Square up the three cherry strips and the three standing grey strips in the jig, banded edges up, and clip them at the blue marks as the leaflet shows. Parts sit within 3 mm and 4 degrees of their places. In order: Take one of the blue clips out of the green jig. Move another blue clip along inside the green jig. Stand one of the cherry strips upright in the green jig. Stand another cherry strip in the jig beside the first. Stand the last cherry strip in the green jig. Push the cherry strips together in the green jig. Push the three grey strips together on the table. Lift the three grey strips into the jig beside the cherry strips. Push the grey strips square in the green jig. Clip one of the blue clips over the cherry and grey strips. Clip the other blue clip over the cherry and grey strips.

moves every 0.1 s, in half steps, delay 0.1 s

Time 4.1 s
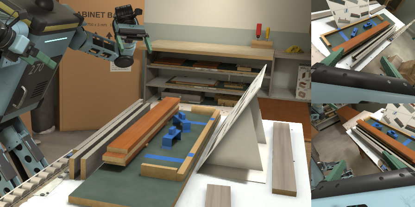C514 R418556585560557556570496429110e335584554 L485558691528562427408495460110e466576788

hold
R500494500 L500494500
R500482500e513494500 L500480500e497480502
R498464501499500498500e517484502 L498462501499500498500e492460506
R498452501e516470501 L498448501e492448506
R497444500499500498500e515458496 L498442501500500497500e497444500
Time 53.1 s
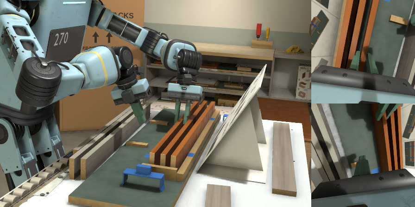C514 R495599588538592510590466474000e430555519 L526606608490594468404500528020e502551697

L497446510499500498500
L494436525
L486444548499498498500
L479470576499498496500
R502502503 L474494595498500494500
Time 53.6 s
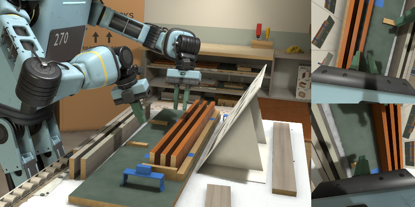C514 R495599588538592510590466474000e430555519 L524593614492594467404501528020e504546705

R509506508497500500500 L470502603498500494500
R512510513496502501500 L470502603498500494503
R518514517494502502500 L472504602498500494500
R521518522494502502500 L472504602500500493500
R524522525491504502500 L470504603501500494500
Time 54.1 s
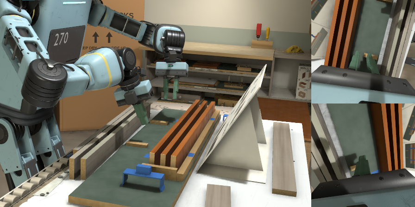C514 R498601591537593507590466474000e434557523 L517592641498594465404508527023e498546734

R526524528491504502500 L470502600498500494500
R529524528491504502500 L470502600498500494500
R529522526494502502500 L472502602498498494500
R532522523494502502500 L472502602498498494500
R533522520496502501500 L469502601499500496500
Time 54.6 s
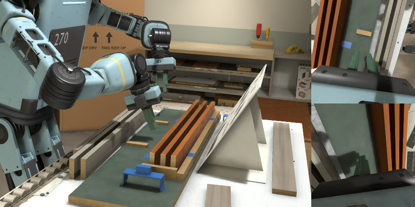C514 R505608598535594500590466474000e443560533 L509593669505593464405515526023e481539761

R532520516 L469504601499500496500
R528516511 L472506599498500494500
R524512509499500498500 L472508596500500493500
R521510504 L476518578499500496500
R516508505500500500500 L487532545
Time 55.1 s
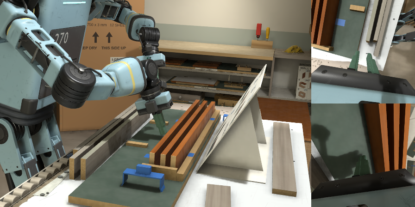C514 R513613602535594497590466474000e448561541 L501594696511592462406521525023e458521780

R512506503 L496534518500500500500
L500520503
L500506500
hold
hold
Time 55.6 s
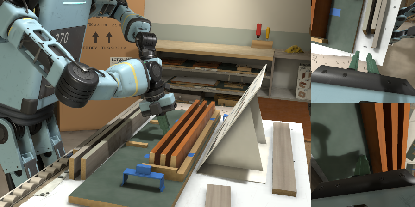C514 R516614602535594497590466474000e449561543 L499600702511592462406522525023e454518781

hold
hold
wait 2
R498502501
hold
hold
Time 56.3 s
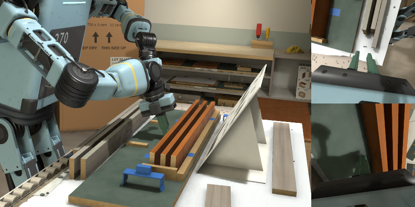C514 R516614602535594497590466473000e449562543 L499600702511592462406522525023e454518781

hold
R514502495 L499518498510498497500
R528504491 L500538497521494494500
R533504490 L502554496527492492500
R531502492 L500558497531492492500
R530500490 L499556496533492490500
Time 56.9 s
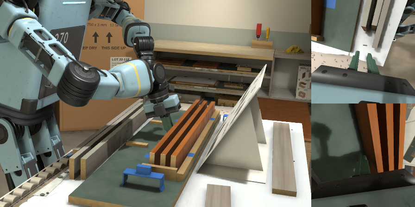C514 R520615601535594497590466474000e451561544 L499607701516595474406522525023e459525779

R530500490 L500546493528494491500e543558465
R526500491 L497530482518496494500
R520500493 L494512469
R518500494 L490502460
R515498494 L488500454
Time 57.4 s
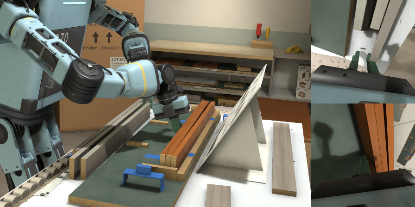C514 R527615599534594497590466474000e453559546 L498617697523597495406523525023e469539771

R492486493 L488500451
R467472493 L488500451
R445462484504500502500 L489498456
R432458473506498505500 L489498463
R426452458510498507500 L491500472
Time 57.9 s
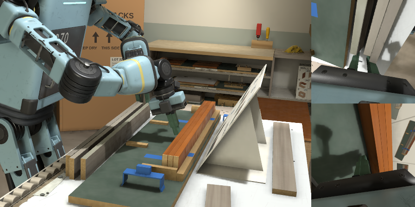C514 R522610597534594498590466473000e451558541 L495617685523597495406523525023e475548763

R426452448512498509540 L494498482
R425454444513498510540 L500486503492502503500
R424460439513496510540 L506468521484504505500
R423468435511496512540 L507452522475506506500
R424478432510498510540 L502440509467508510540
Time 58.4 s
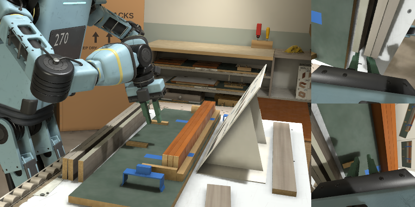C514 R502597583528596509593475472031e435553521 L495614683521597489406523525023e474546765

R427488427512498509540 L498434494467508513540
R429496423512498509533 L494440482472506516540
R431502422510498510500 L487460460485504524540
R431506422509498508500 L482480443500502530537
R434508419510498507500 L483490448505500526500
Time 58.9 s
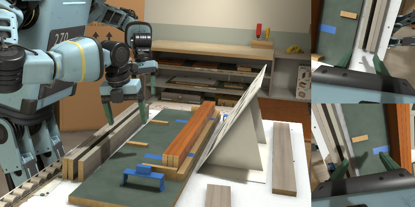C514 R482594563520596519595485472092e410544505 L493599680506593465405516525069e469534772

R434506419510498507500 L487494462504500519500e539520463
R433504421509498508500 L493498480503500510500
R434506422509498508500
R436508425510498507500
R441504429509498506500
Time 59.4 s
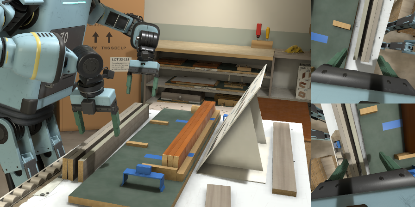C514 R464596542513595528596494473092e386529500 L490597672491594468403500526091e478539764

R453502445506498505500
R468502461504498505500
R484502479
hold
hold
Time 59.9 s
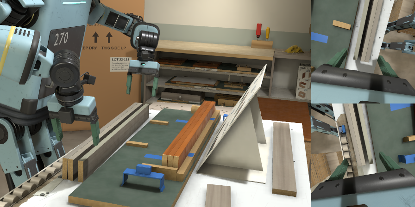C514 R453597529509594533597499475092e376520500 L490597672492594468403500526091e478539764

hold
hold
R500526500500500500497 L498524501
R500550500500500500497 L497548500
R498556501 L497554500
R500548500500502500491 L500546500500500500489
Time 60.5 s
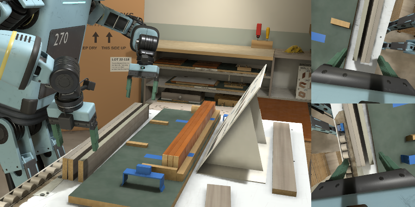C514 R453603529509594533597500475089e377523500 L490604672491594468403500526091e477542764

R500542500 L500540500
R500534500 L499534498
R500518500 L498520501
R500506500
hold
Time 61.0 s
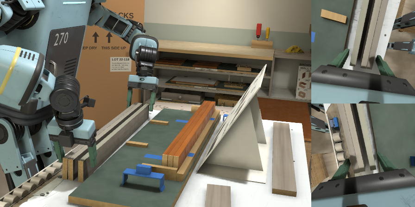C514 R453612529509594533597500474080e379527500 L490612672491594468403500526080e477545763

hold
hold
R500500500500500500460 L500500500500500500460
R500500500500500500460 L500500500500500500460
R500500500500500500460 L500500500500500500460
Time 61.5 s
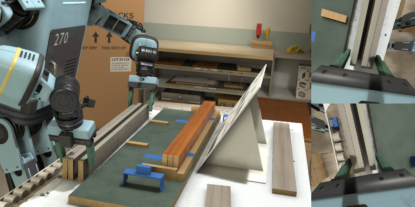C514 R453612529509594533596500474056e379527500 L490612672491594468403500526059e477545763

R500500500500500500460 L500500500500500500460
R500500500500500500460 L502500499500500500460
R500500500500500500460 L502500499500500500460
R500500500500500500460 L502500499500500500460
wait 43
R500486500 L499486498
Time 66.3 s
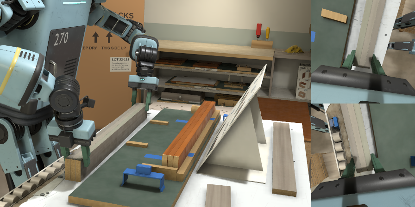C514 R453612529509594533597500474044e379527500 L490612672491594468403500526045e477545763

R500462500 L499462498
R506438501 L504440499
R510430503 L510432503
R528438507 L529442506
R554452509 L558460507497502500500
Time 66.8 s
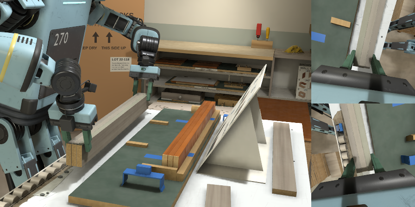C514 R455600529509594533596500474044e377523500 L492601672491594468403500526045e478542764

R574466512498500501500 L580478510
R582474513498500501500e571544501 L591488511497502500500
R585478516498502501500e579540505 L592492513497502500500
R586480515 L592492513
R584480515499502498500 L591494511499500498500
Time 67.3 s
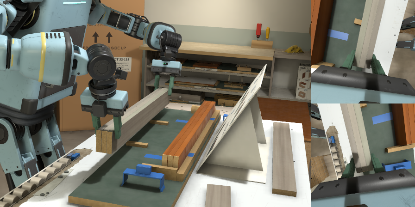C514 R475592532508595531596501473044e393532500 L514596675489593465404499527045e481539761

R585480513499502498500 L591494511497500500500
R581484511 L587496509e530498467
R573490507500500500500 L578500504500500500500
R558496501 L563502497
R544502495 L545506493
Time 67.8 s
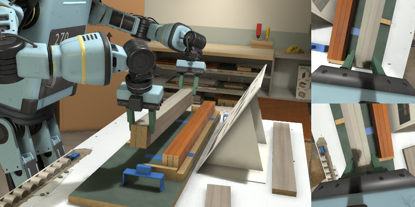C514 R497589535508595529596501472044e414540505 L537596677488592464404499528045e489540753

R526502495500500497500 L528504494500500497500
R510500497 L512502496
L502498499
hold
hold
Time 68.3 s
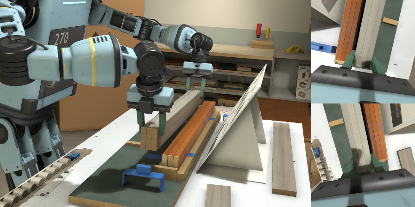C514 R502590534509595529596500472044e420541507 L542597675489592463404500528045e492541748

hold
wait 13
R498516501 L498516501
R500534503 L498536501
R500538507 L499538506
R503524510 L503524510
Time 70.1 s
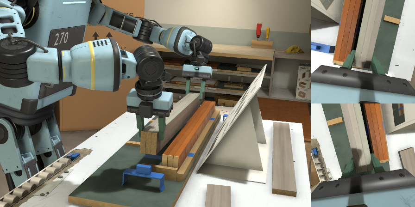C514 R502595534509595529596500472044e420542508 L542602676489592464404500528045e492543747

R501518512 L503514510502500499500
R500520510503500500500 L502508509504500499500
R501522504504500499500 L501504504
R501524504504500499500 L501504504504500499500
R500522503504500499500 L500506503503500498500
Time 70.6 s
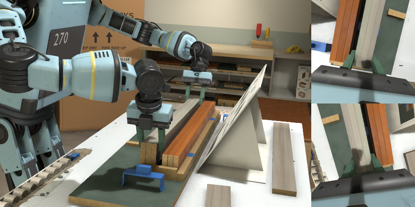C514 R502602535509595530596500471044e420545509 L543606677489593465404499529045e491545747

R500518503 L500504503503500498500
R501512502502500499500 L500502500
R501508502 L500504500502500499500
R501502502500500500500
hold
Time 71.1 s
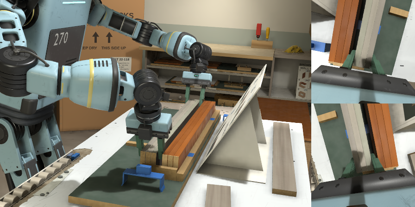C514 R502607535510594533596500472044e420547510 L543607677490594468404500528045e492545746

hold
hold
R500500500 L500500500
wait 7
R500500500500500500510 L500500500500500500510
R500500500500500500506 L500500500500500500506
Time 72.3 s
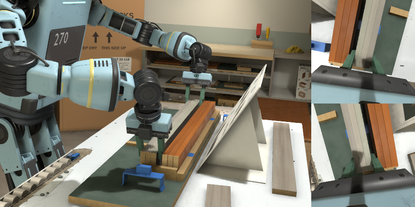C514 R502607535510594533596500472044e420548510 L543607677490594468404500528045e492545746

hold
hold
R500494500 L500494500
R500474500 L500474500
R498450501 L497450500502500499500
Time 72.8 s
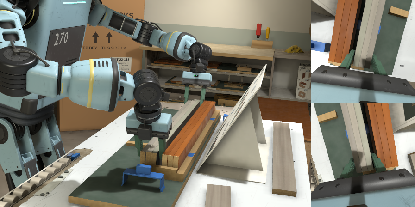C514 R502607535510594533596500472050e420547510 L543607677490594468404500528051e492545746

R490444507494502495500 L489444498506498491500
R481454514484502489460 L476454498508498481460
R471476522475502484460 L465476497512498473460
R466494525470504480460 L456496495514496469460
R464502529470504480473 L454506492515496466467
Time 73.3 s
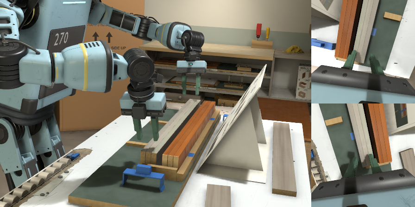C514 R498595538518596522595489471027e414542506 L538596676503596473404510527033e490539752

R466506528472504479500 L458508494513496468500
R474536522477502482500 L468534494510496473500
R486564515483502488500 L479566496508498481500
R502580506 L495582494506500491500
R514578499498500497500 L514578495502500496500
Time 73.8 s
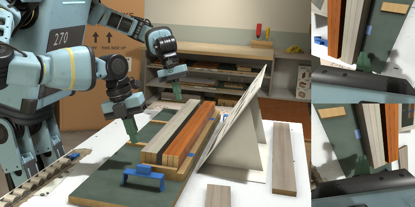C514 R491603544534594498590467473000e406545505 L528604675529594484409532527000e486543755

R524554492 L525554494
R528526491 L530526493
R531508492 L531508492
R530502493 L528502491
R527500492 L526500491
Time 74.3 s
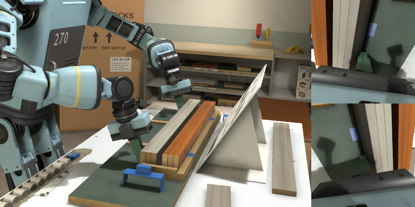C514 R497615543535594497590466473000e410551508 L534616673531594485410534527000e487549750

R521500494 L520500493
R510500497 L512500496
hold
hold
R488488504 L487488502499498498500
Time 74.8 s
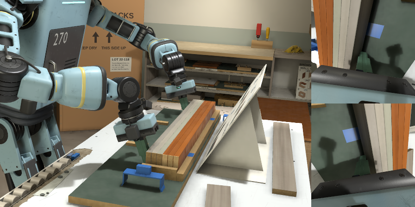C514 R500615542534594497590466473000e413551509 L537616672530594486410533527000e488549748

R472472509502504499500 L469470508497494500500
R470446507507520500500 L472440509491478502500
R482426503512536499500 L488418507488458504500e502470516
R498416497514548499500 L508410501485446506500
R506422488517554500540 L526418495482442509540
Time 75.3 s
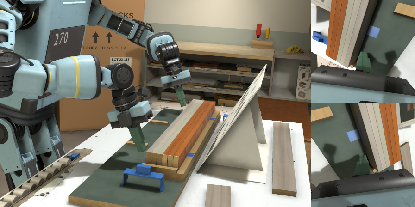C514 R496604543535593497585466459000e409547506 L533604673532594485406534510000e487545752

R508438474519556498500 L546438491480442507500
R505454461518556497500 L566456491482442506500
R504474449516556498500 L583476487482442506500
R504490439517554500500e486484491 L595486486482442506500
R504498432519554498500 L600494487482442506500
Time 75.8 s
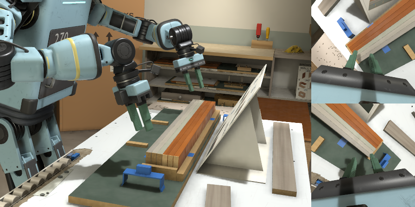C514 R497589533534594494547477415040e407542504 L550589671534593487417523449040e494544743

R504498432518556497500 L602492486481440504500
R502500433516556498500 L598492486481442504500
R502498433516554498500 L598494486482442503500
R502498436516552498500 L592506489484446505500
R501498442515548496500 L579518488487454502500
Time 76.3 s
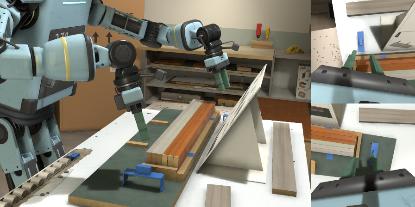C514 R497588517533594492502491400040e404541503 L574587667535593490452508413040e501544728

R501500454510538497500 L548532494493474500500
R502498469507526500500 L516536498497492500500
R502498486 L502526503
R500498497 L501508502500500497500
R500500500500500500500 L500500500
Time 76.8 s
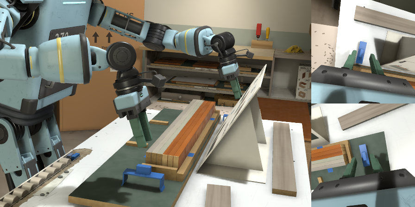C514 R498588506531595491472500404040e403541503 L585594666535593491472501404040e504545717

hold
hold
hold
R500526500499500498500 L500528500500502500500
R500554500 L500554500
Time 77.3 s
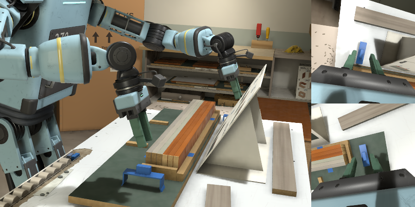C514 R498588506532594491472501404040e404541503 L585594666536593491472501404040e504545717

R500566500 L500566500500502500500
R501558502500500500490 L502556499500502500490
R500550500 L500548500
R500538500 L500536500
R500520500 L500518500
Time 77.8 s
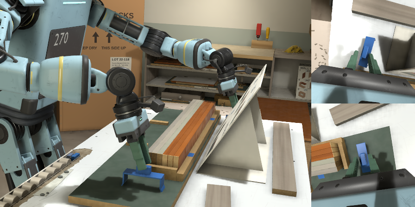C514 R498604506532594491472500404030e403546505 L585609666535593491471501404030e502550714

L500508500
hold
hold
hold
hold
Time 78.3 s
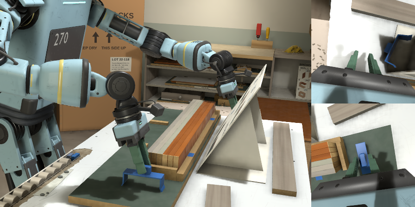C514 R498606506532594491472500404030e403547505 L585611666535593491471501404030e502551713

hold
L500480500500500500530
L500456500
L501434502
L500424500
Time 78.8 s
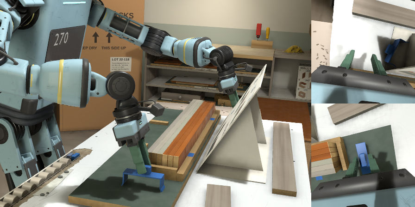C514 R498606506532594491472500404030e403547505 L585603666535593491471502404060e503548715

L500424500
L500432500
L500450500
L500464500
L500482500
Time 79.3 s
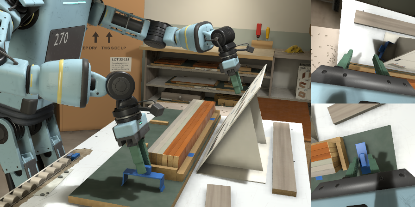C514 R498606506532594491472500404030e403547505 L585588666535593491471502404060e504542717

hold
hold
hold
hold
L500500473500510500480
L498500444499520498500
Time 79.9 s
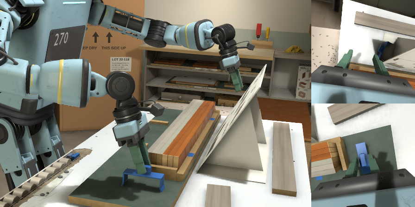C514 R498606506532594491472500404030e403547505 L585586665535593491470501405060e505541718

L497500417499526498500
L497504407500530500500
L498522414499528498500
L497548437499522498500
L497570467
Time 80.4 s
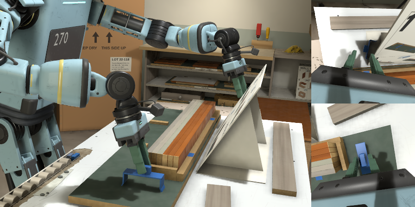C514 R498606506532594491472500404030e403547505 L584589644532593481448501415040e506540703

L500576487500504500500
L502570499
L500562500500500500490
L501554502
L503540500
